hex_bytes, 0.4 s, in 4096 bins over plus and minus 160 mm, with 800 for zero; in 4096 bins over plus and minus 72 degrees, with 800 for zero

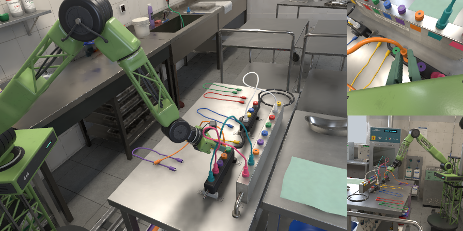R 119 710 847, 74 64 20, 26 1 -97, 13. Base. Camera 829, -6 53 85, 99 12 0

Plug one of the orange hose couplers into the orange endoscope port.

800800800800800800FFF800800800
